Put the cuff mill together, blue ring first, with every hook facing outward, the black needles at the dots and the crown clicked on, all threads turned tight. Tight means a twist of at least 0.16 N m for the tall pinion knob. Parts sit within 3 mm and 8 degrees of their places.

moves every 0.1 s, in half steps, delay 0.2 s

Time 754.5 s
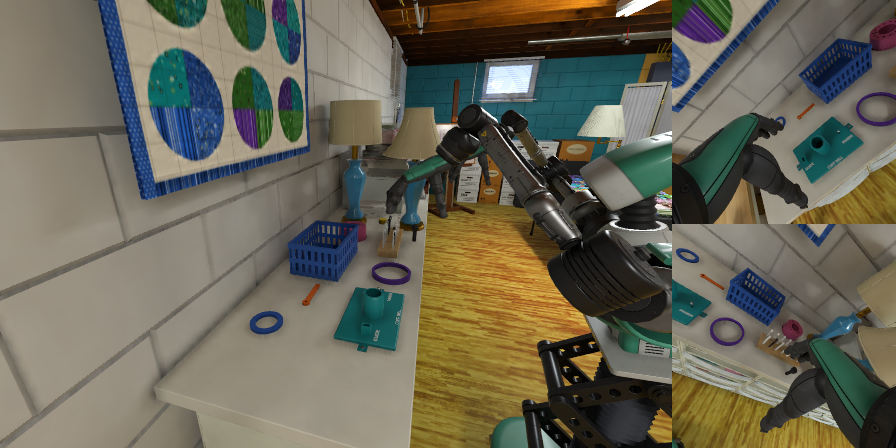C520 R616554513499600500409499542096t515488623i521606624m504606625r487607622l472604602e700552538 L548553423500600500591500457096t515512623i521394624m504394625r487393622l472396602e592553345

hold
B502500501
B506501502
B511503504
L496502501 B517505506
B522506508
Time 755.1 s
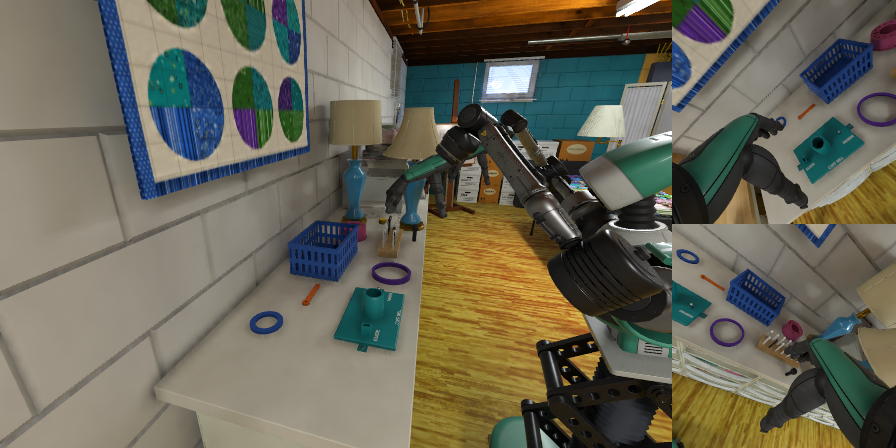C520 R613554513499600500409499541096t515488623i521606624m504606625r487607622l472604602e697552538 L546553422500600500591500458096t515512623i521394624m504394625r487393622l472396602e591553345

B527507509
B531508511
B535510512
B537510513
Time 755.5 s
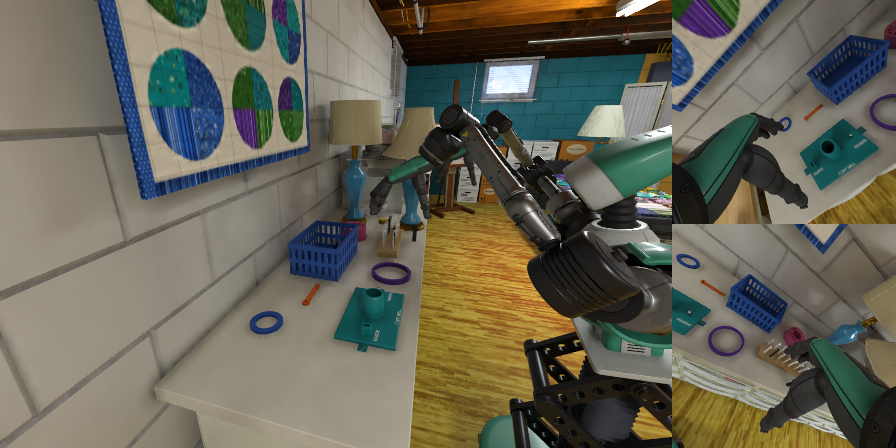C520 R597554513499600500408499539096t515488623i521606624m504606625r487607622l472604602e683552540 L533553420500600500592500461096t515512623i521394624m504394625r487393622l472396602e581553344

B539511514
B540511515
B540511514
B540511514
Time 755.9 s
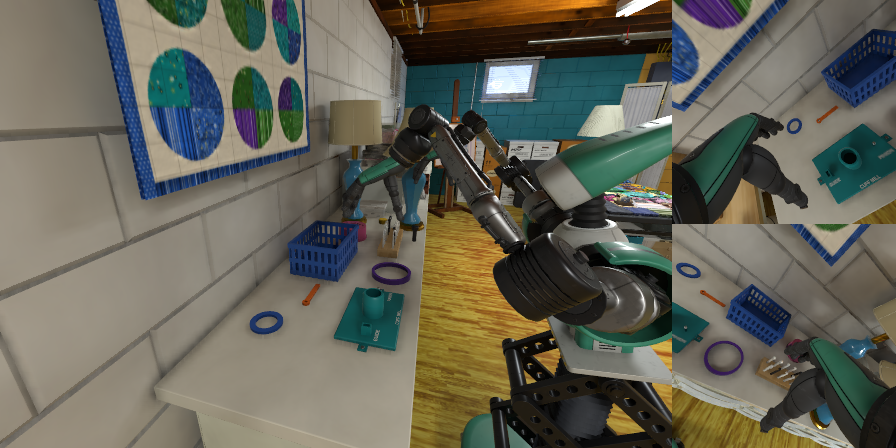C520 R579554512499600500407499535096t515488623i521606624m504606625r487607622l472604602e661552543 L518553416500600500593500464096t515512623i521394624m504394625r487393622l472396602e568553342

B539510514
R502498499 B536510513
B533509511
B529508510
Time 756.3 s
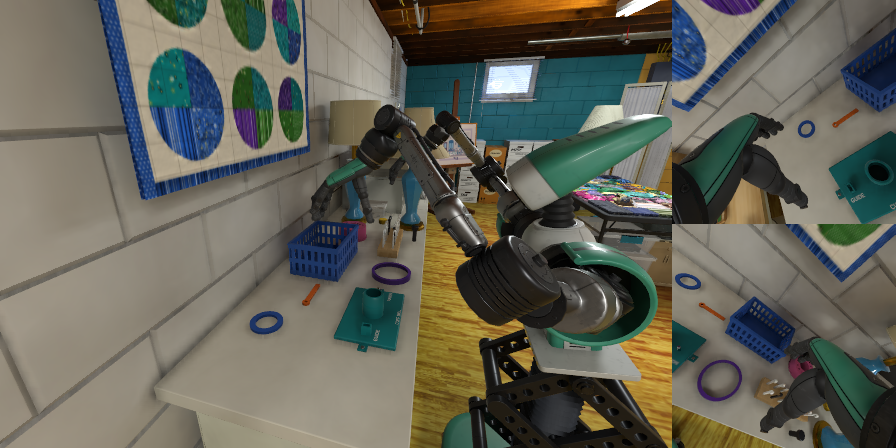C520 R555554510500600500405500531096t515488623i521606624m504606625r487607622l472604602e639552544 L499554412500600500595500468096t515512623i521394624m504394625r487393622l472396602e554553340

B525506509
B520505507
B515504505
B509503503
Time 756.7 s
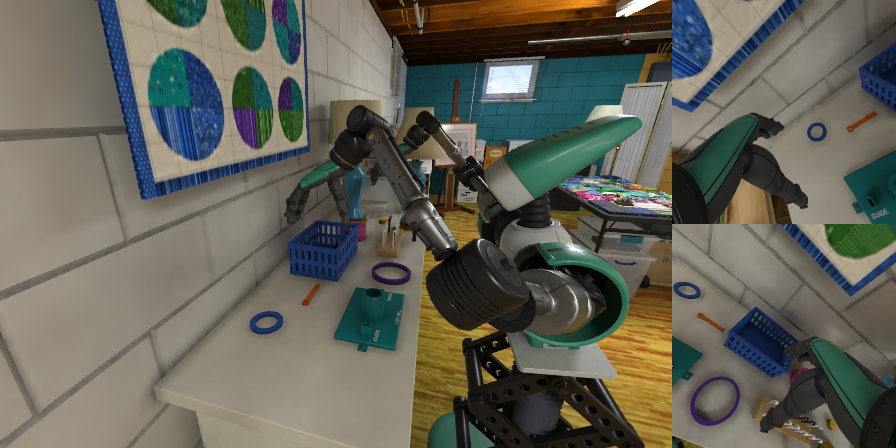C520 R543554508499600500404500529096t515488623i521606624m504606625r487607622l472604602e625552544 L489553409500600500596500471096t515512623i521394624m504394625r487393622l472396602e545553338

hold
hold
hold
hold
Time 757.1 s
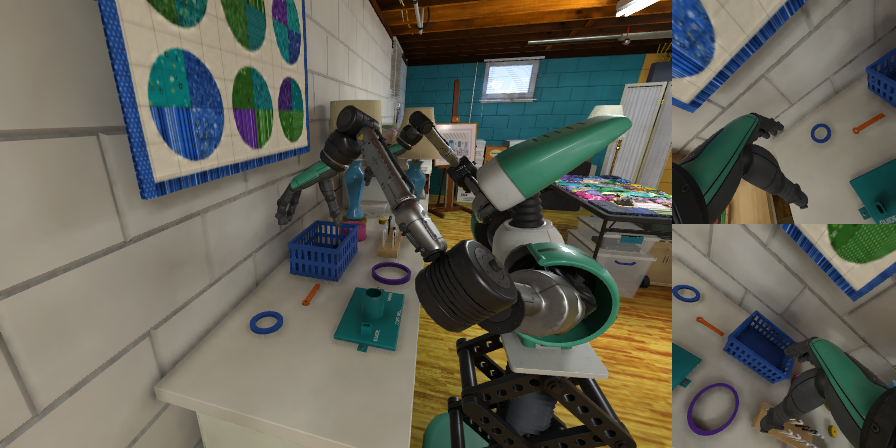C520 R541554507499600500404499529096t515488623i521606624m504606625r487607622l472604602e622552544 L488553408500600500596500471096t515512623i521394624m504394625r487393622l472396602e543553338

hold
hold
hold
hold
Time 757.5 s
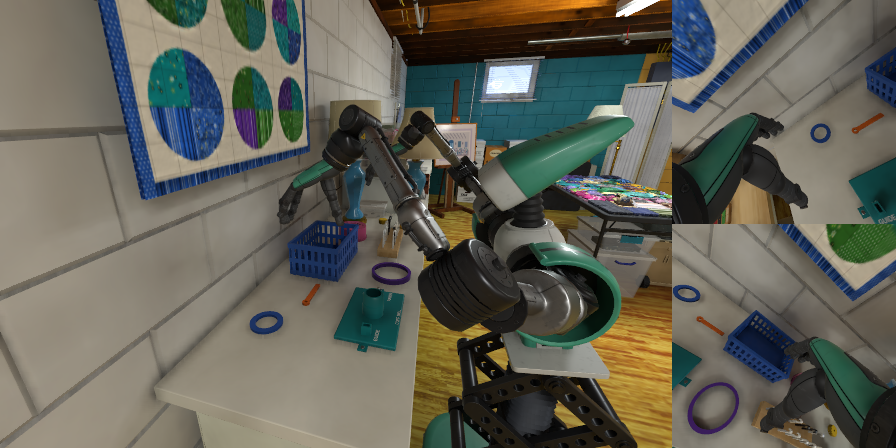C520 R542554508499600500404499529096t515488623i521606624m504606625r487607622l472604602e622552544 L488553408500600500596500471096t515512623i521394624m504394625r487393622l472396602e543553338

L500502500
L489518505500502500500
L476540511500504500500
L459568521500508500500
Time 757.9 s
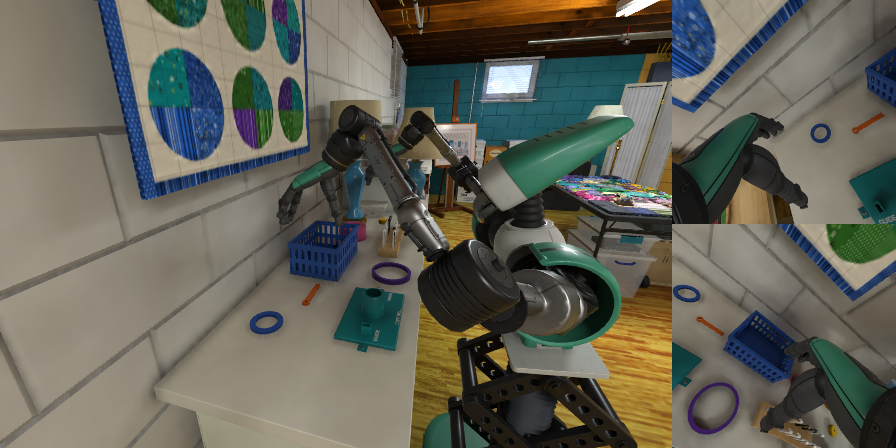C520 R542554508499600500404499529096t515488623i521606624m504606625r487607622l472604602e622552544 L487555409500600500596500471096t515512623i521394624m504394625r487393622l472396602e543554338

L445590526501510502500
L437604529501512502500
L434610531501512502500e482538510
L433612534501512502500
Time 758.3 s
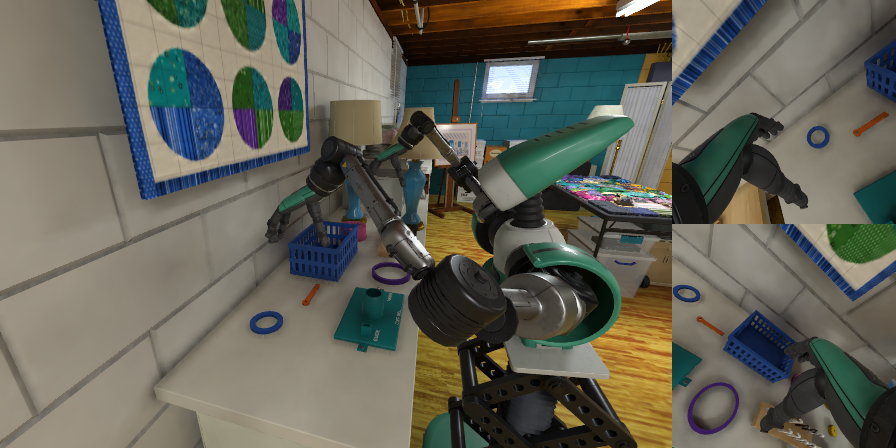C520 R542554508499600500404499529096t515488623i521606624m504606625r487607622l472604602e622552544 L477572414500600500593500464096t515512623i521394624m504394625r487393622l472396602e539561339

L435610533499512503500
L435612533499512503500
L432610532501512502500
L436608530501512502500e480540538
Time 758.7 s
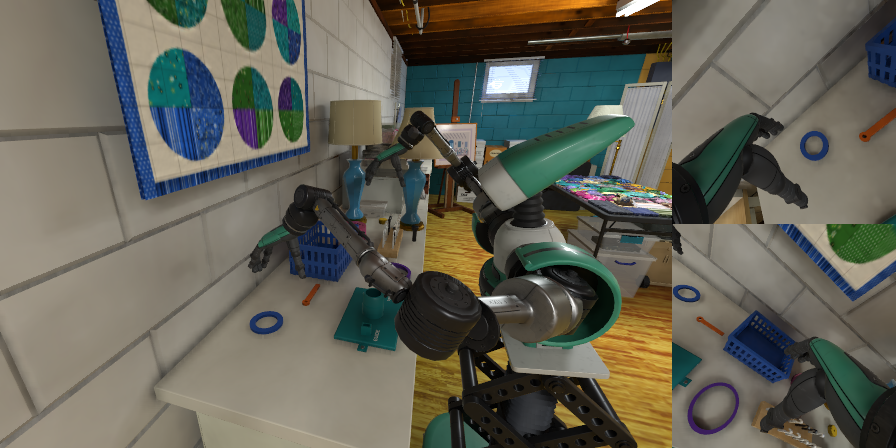C520 R542554508499600500404499529096t515488623i521606624m504606625r487607622l472604602e622552544 L461598421499600500589501455096t515512623i521394624m504394625r487393622l472396602e535570344

L442598528502512503500e483534539
L454576522502508503500
L468550517501506502500
L481530511
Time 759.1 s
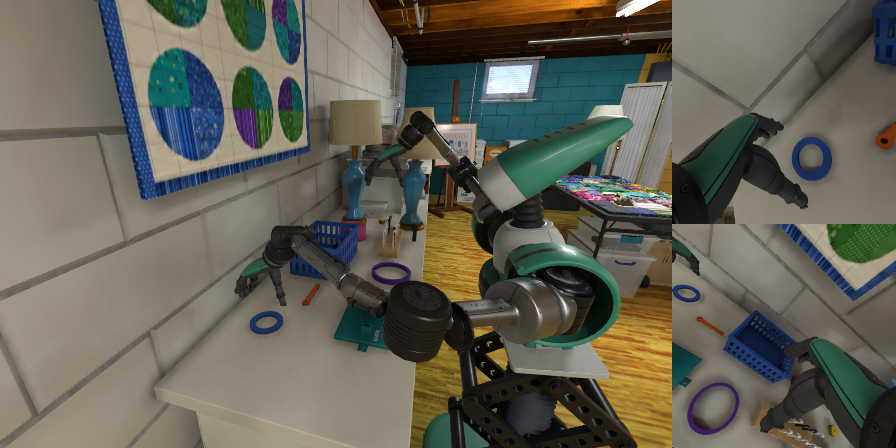C520 R542554508499600500404499529096t515488623i521606624m504606625r487607622l472604602e622552544 L451616426499600501586501449096t515512623i521394624m504394625r487393622l472396602e531577352

L489516505
hold
L500500500
hold
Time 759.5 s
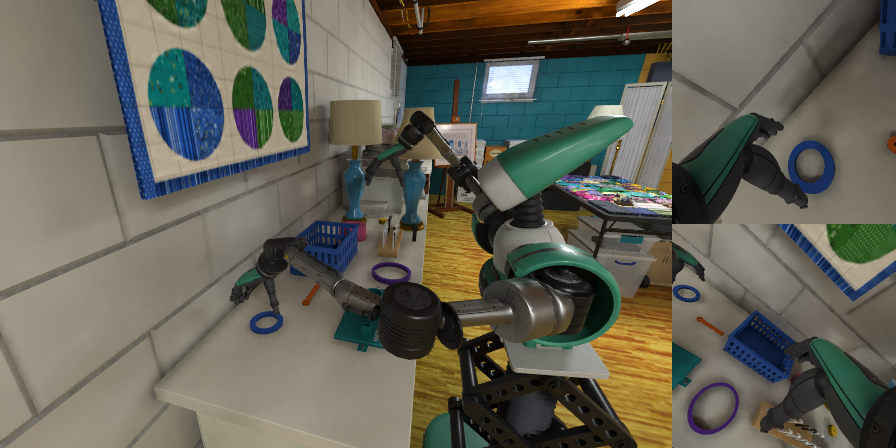C520 R542554508499600500404499529096t515488623i521606624m504606625r487607622l472604602e622552544 L448620428499600501585502448096t515512623i521394624m504394625r487393622l472396602e530579355

hold
hold
L506516501
L511532505
L516546506
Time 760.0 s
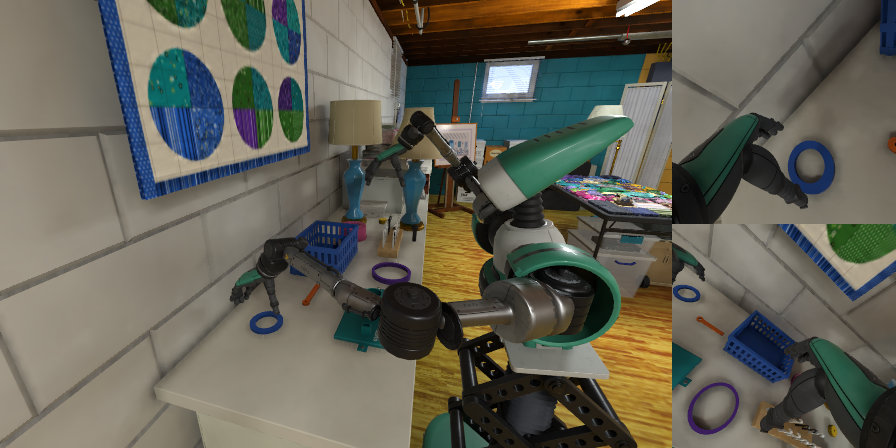C520 R542554508499600500404499529096t515488623i521606624m504606625r487607622l472604602e622552544 L448621428498600501585502448096t515512623i521394624m504394625r487393622l472396602e530580355

L516548509
L513546505
L507534503
L503524501
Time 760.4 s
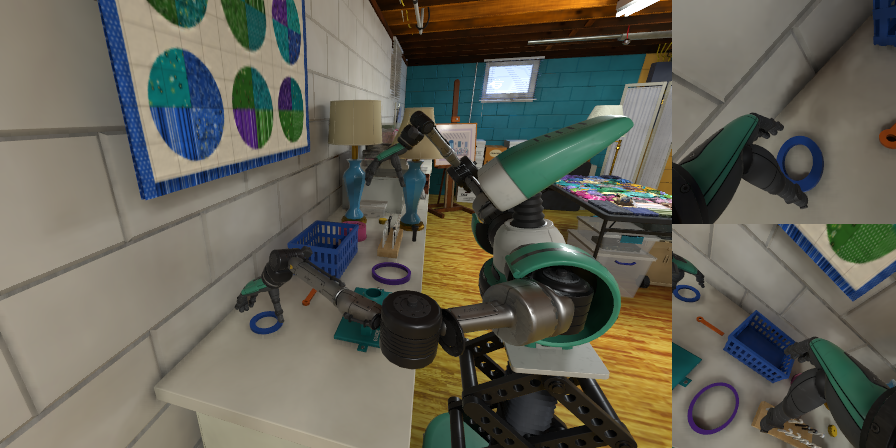C520 R542554508499600500404499529096t515488623i521606624m504606625r487607622l472604602e622552544 L451631429499600501585502448096t515512623i521394624m504394625r487393622l472396602e530584353

L500514500
hold
hold
hold
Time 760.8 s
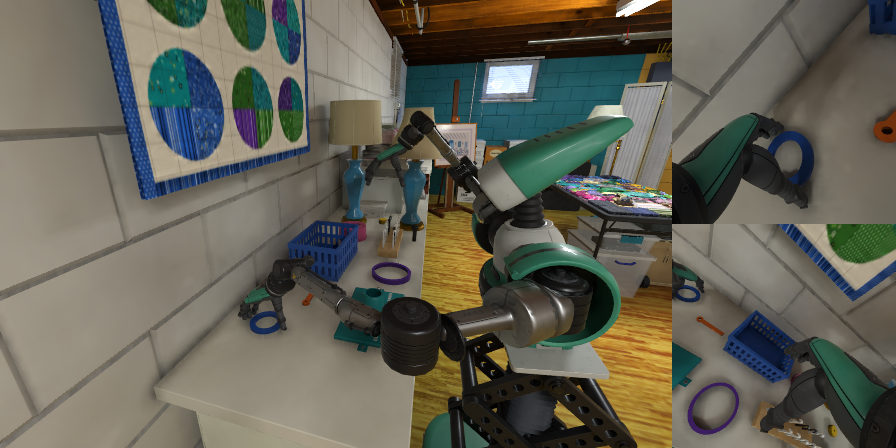C520 R542554508499600500404499529096t515488623i521606624m504606625r487607622l472604602e622552544 L451634430498600501585502448096t515512623i521394624m504394625r487393622l472396602e530585353

Lt500498501i500502501m500503500r500503500l500502501
Lt500495501i500505501m500505500r500505500l500503502
Lm500506500r500505500
Lt500494501i500506500m500506500r500505500
Lt500494501m500506501r500505500l500503502
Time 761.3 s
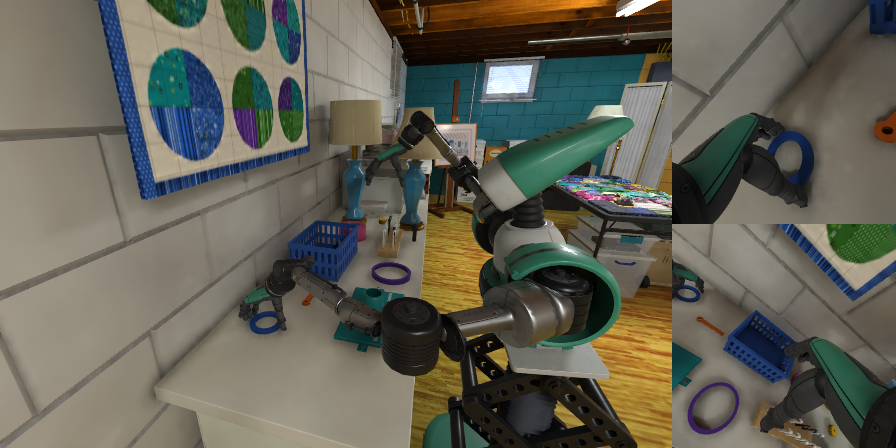C520 R542554508499600500404499529096t515488623i521606624m504606625r487607622l472604602e622552544 L451634430498600501585502448096t515509624i521400625m504397625r488398622l472398604e530585353

Lt500476503i500510502m500507501l500504502
Lt502455499i499520502m500513501
Lt502464500i499517502m500509501r500504500l501504502
Lt502471500i499516501m500507500
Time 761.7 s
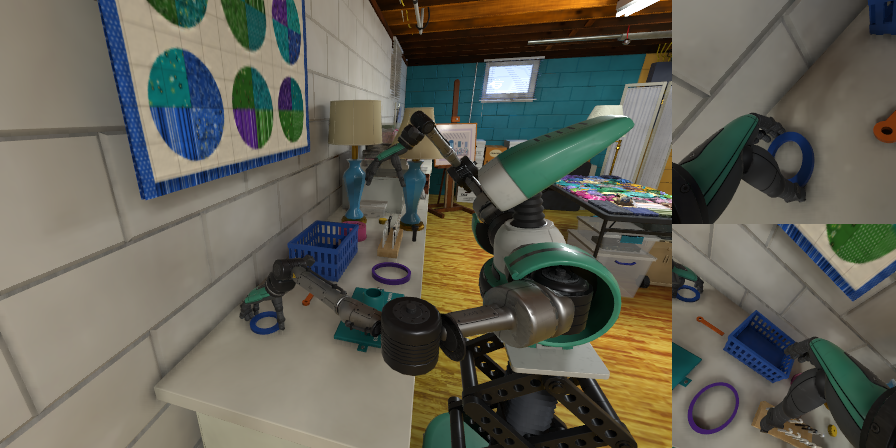C520 R542554508499600500404499529096t515488623i521606624m504606625r487607622l472604602e622552544 L452634429499600501585502448085t515503625i521403626m504402625r488403622l472402606e530585353

Li499517501
L497504499t501470500i499518501m500508500
L500488500t501471500
L500466500t501473500i499516501m500507500
L500440500t501476500i499515501m501507500e501470497
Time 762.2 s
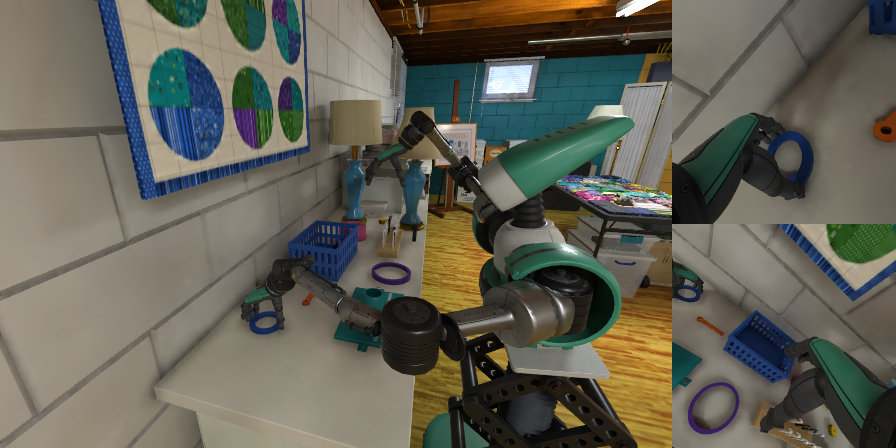C520 R542554508499600500404499529096t515488623i521606624m504606625r487607622l472604602e622552544 L452633429499600501585501448084t515502625i521403626m503402625r488406622l473405607e530585353

L500430500t501479501i500512502m501506501
L502440499t500483501i500511502m501506500
L503456501t500486501i500509501m500505500
L511454502500498500500t500485501i499513502m500506500
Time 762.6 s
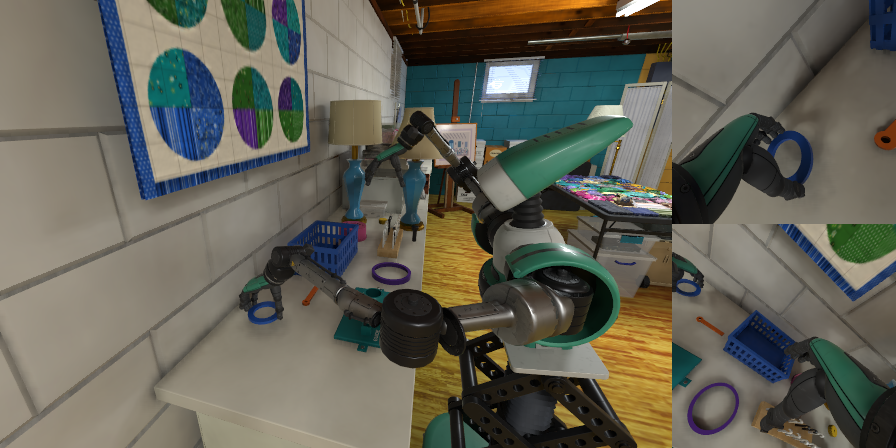C520 R542554508499600500404499529096t515488623i521606624m504606625r487607622l472604602e622552544 L451621429498600501585502448085t515501625i521402625m504401625r488406622l473405607e530579353

L527440503500492500500t500484501
L561436507500482500500t500485501
L594448510500472500500e515464465
L618468513500464500500t500483501
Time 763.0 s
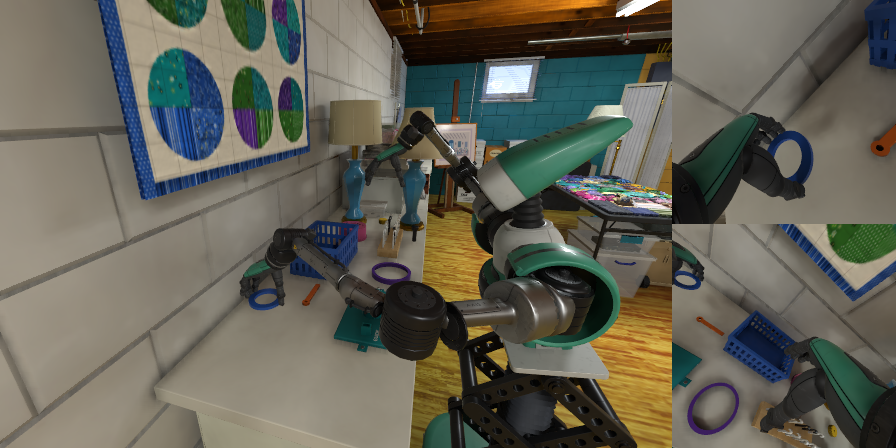C520 R542554508499600500404499529096t515488623i521606624m504606625r487607622l472604602e622552544 L458610430498600501588502453085t515502625i521402626m504401625r488406622l473405607e531575351

L632486516500460500500
L638500517499458498500
L638500517499458498500e500480510
L639500518499458498500e495472525
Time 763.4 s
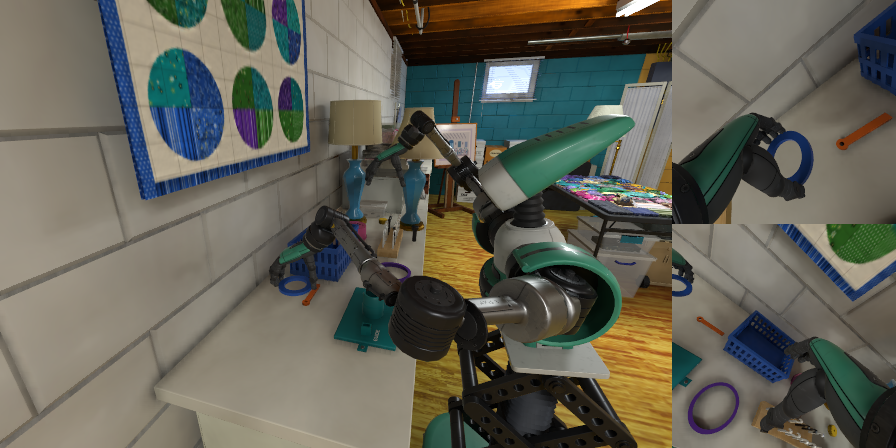C520 R542554508499600500404499529096t515488623i521606624m504606625r487607622l472604602e622552544 L484606433497600501598503479085t515502625i521402626m504401625r488406622l473405607e534570345

L641500517499460498500
L633500517499462498500e490468553
Re500500500 L620502515499464498500e498448557
L589514509498472497500e504446548
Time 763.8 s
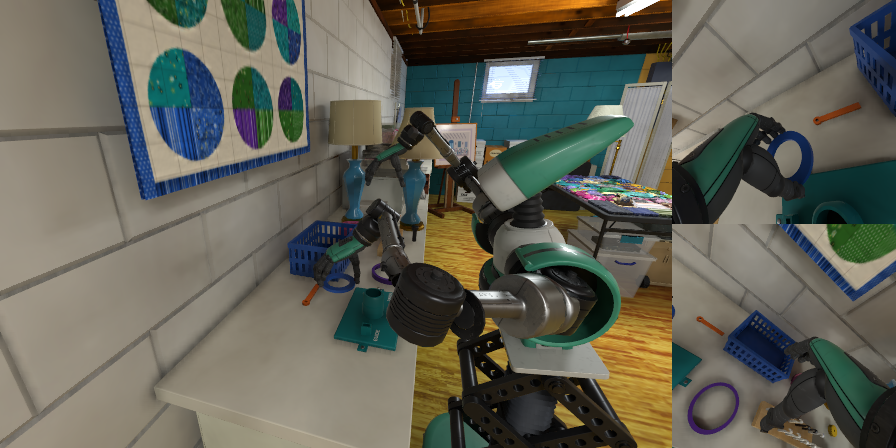C520 R542554508499600500404499529096t515488623i521606624m504606625r487607622l472604602e622552544 L509606435497600500600503505085t515502625i521402626m504401625r488406622l473405607e533565352

L558524506498482497500e506458533
L528526502e505474518
L510520500501498497500e505486507
L503512501
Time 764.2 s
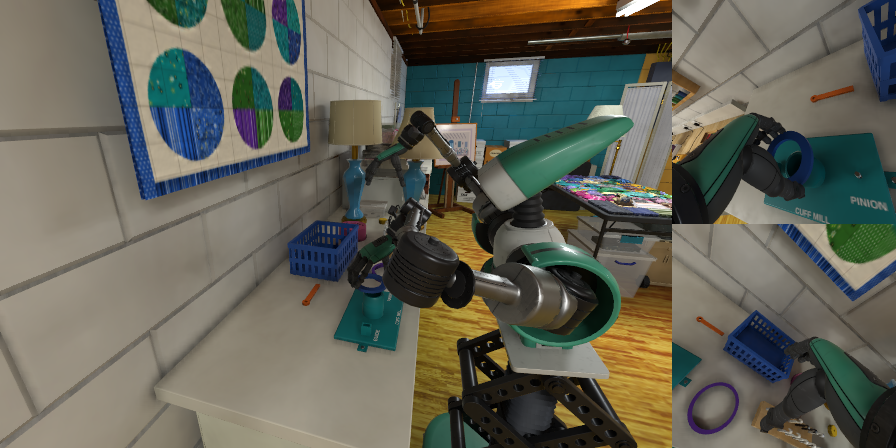C520 R542554508499600500404499529096t515488623i521606624m504606625r487607622l472604602e622552544 L526610437497600499597503523085t515502625i521402626m504401625r488406622l473405607e534556360

hold
hold
hold
hold
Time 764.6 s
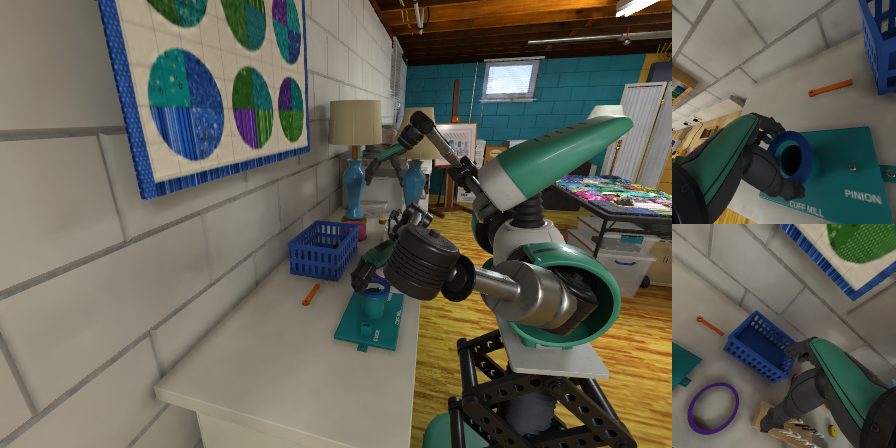C520 R542554508499600500404499529096t515488623i521606624m504606625r487607622l472604602e622552544 L526611437499600500597502523085t515502625i521402626m504401625r488406622l473405607e534555360

L500518500498500501500e503488505
L500536500498500504500e504486512
L502548499e499498513
L500552500e492516510
L500554500e491520511
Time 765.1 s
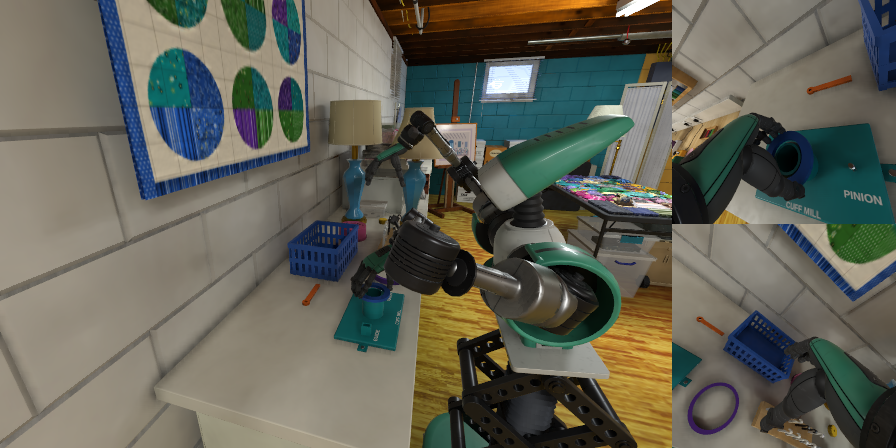C520 R542554508499600500404499529096t515488623i521606624m504606625r487607622l472604602e622552544 L526618437497600499597503523085t515502625i521402626m504401625r488406622l473405607e534554362

L500550500
L500536500500500500500
L502528499
L500518500
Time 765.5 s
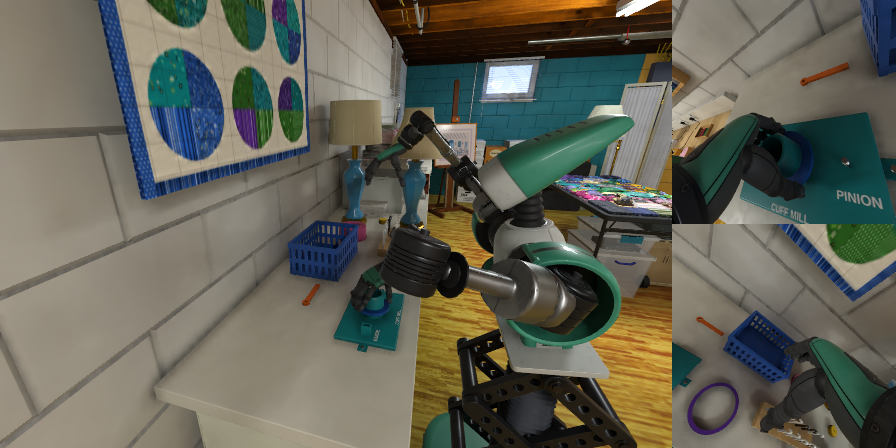C520 R542554508499600500404499529096t515488623i521606624m504606625r487607622l472604602e622552544 L526628437497600498597503523085t515502625i521402626m504401625r488406622l473405607e532558364

L500514500
L500506500
hold
hold
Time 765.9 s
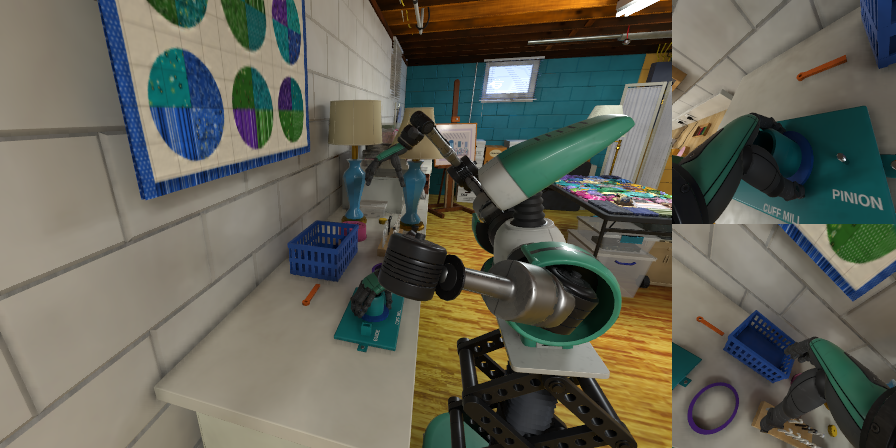C520 R542554508499600500404499529096t515488623i521606624m504606625r487607622l472604602e622552544 L526631437497600499597503523085t515502625i521402626m504401625r488406622l473405607e532559364

Rm500499500
Ri498500500m500485500r500492501l500499501
Ri496500500m500453485r500462496l502480507
Ri495500500m501445465r502438471l505448498 Lt501484501i499512501m501506500
Rm502460454r502448450l507438471
Ri498500500m502483465r503475452l505460452
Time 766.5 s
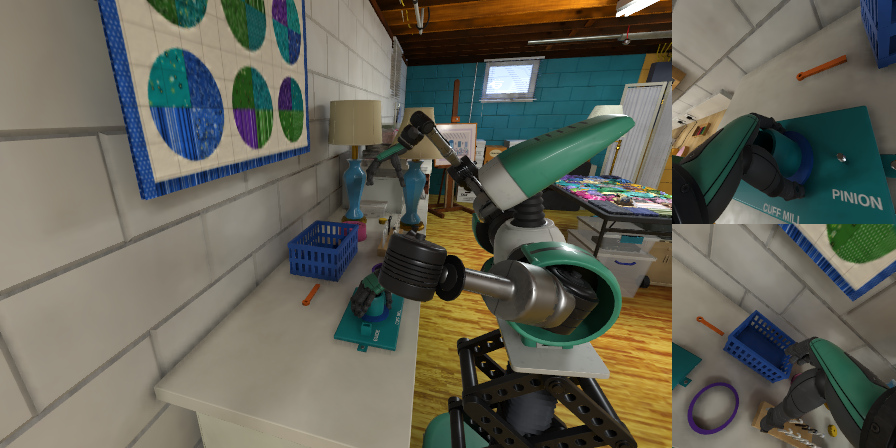C520 R542554508499600500404499529085t515488623i518605624m504571618r487579621l473591608e622552544 L526631437497600499597503523085t515502625i521402626m504401625r488406622l473405607e532559364

hold
Rl500501483
Rl500501497
Rt500505501i500495501r500500499l500500498 Lt500492501i499506501m500503500
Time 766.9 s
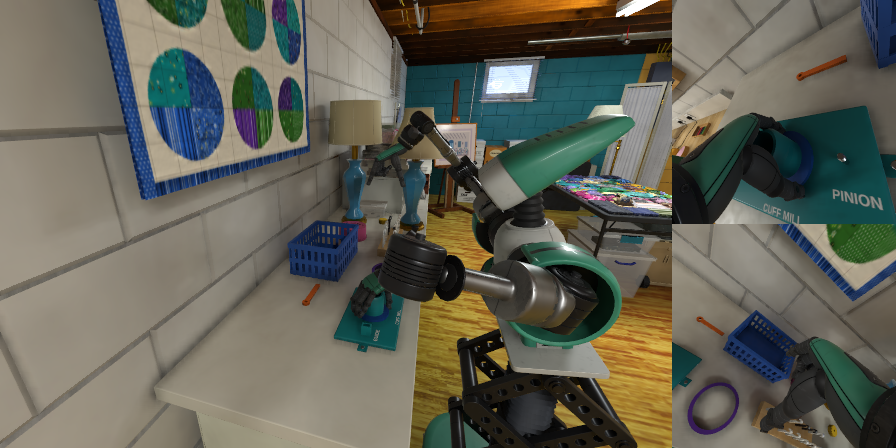C520 R542554508499600500404499529072t515488623i515605624m506543575r490540568l478538563e622552544 L526631437497600499597503523085t515502625i521403625m504402625r488406622l473405607e532559364

Rt500511501i500489501 Lt501500500i500501500m500501500
R494508495t500512501i500488501 L502498499t500501500i500499500m500499500r500499500l500499500
R480520485502500499500t500511499i500488495 Lt500501500i500498500m500498500r500498500l500498499
R461540471504500499500t500510494i500487487 Lt500501500i500498500m500497500r500497500l500497499
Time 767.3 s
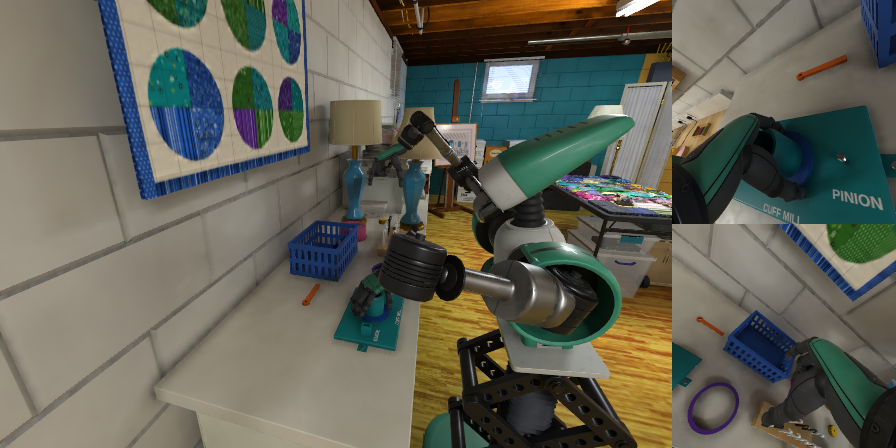C520 R541554507499600500404499529056t515498624i515595625m506543575r490540566l478539560e622552544 L526631437497600499597503523088t515504624i521402625m504401625r488406622l473405607e532559364

R440560459506500498500t500512486i500487483 Lt500502500i500498500m500497500r500496500l500496498
R426576449506500498500t501511484i501490488 L500488500t500506499i500495499m500495500r500491500l499492496
R420584444506500498500t501509488i502490495 L500466500t500506499r500492500
R419586442506500498500t501511494i501491499e430494468 L500438500r500494500
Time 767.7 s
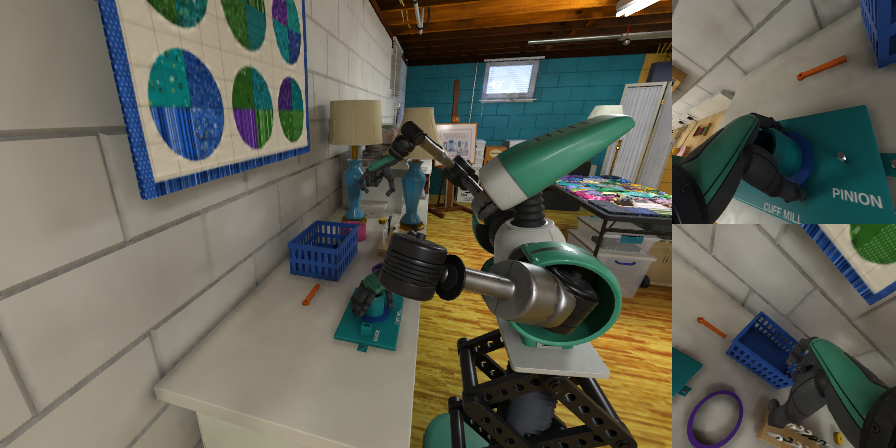C520 R530566500501600504404500529032t516513612i516577609m506543575r490540566l478539560e612551542 L526630437497600498597503523095t515507624i521398625m504397625r488400622l473401605e532559364

R419586442507500500500t500509498i500495500 L500416500e517462486
R419584442509500499500t500504500i500498500 L500412500e517460483
R417584440507500500500 L500422500
R417584440507500500500i500499500 L501442497
